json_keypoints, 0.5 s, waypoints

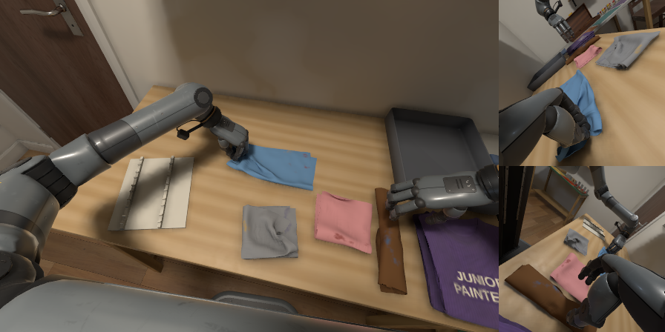R 364 -316 112, 1 -1 -100, 10 99 -1, 60, tips 17 9 124, 27 84 125, 6 85 125, -16 85 121. L 542 112 18, 0 -5 -100, 9 99 -5, 0, tips 16 -36 124, 23 -45 123, 6 -49 125, -13 -47 121. Base. Head 8 55. Camera 121 10 581, 57 8 -82, 14 -99 0
{"right": {"points": [362.4, -314.4, 231.6, 359.7, -355.2, 112.0, 367.7, -276.0, 111.2], "thumb": [16.5, 8.5, 124.0], "index": [27.0, 84.4, 124.9], "middle": [5.6, 84.8, 124.8], "ring": [-16.0, 84.9, 121.0]}, "left": {"points": [541.2, 117.5, 137.7, 542.5, 121.5, 17.4, 540.7, 101.6, 18.4], "thumb": [15.5, -36.2, 124.4], "index": [23.3, -45.3, 122.9], "middle": [5.6, -49.0, 125.2], "ring": [-12.6, -47.4, 120.5]}, "base": [0.0, 0.0, 0.000], "head": [0.139, 0.961]}

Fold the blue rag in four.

{"right": {"points": [363.7, -314.4, 231.3, 360.1, -355.1, 111.7, 368.6, -276.3, 110.9], "thumb": [16.7, 8.6, 124.1], "index": [26.6, 84.6, 124.9], "middle": [5.6, 85.0, 124.8], "ring": [-15.6, 84.7, 121.0]}, "left": {"points": [541.0, 113.7, 133.6, 541.6, 117.6, 13.3, 539.8, 97.7, 14.3], "thumb": [18.8, -57.0, 117.1], "index": [22.4, -38.9, 119.3], "middle": [5.6, -41.9, 121.6], "ring": [-12.1, -47.3, 120.5]}, "base": [-0.2, 0.0, -0.001]}
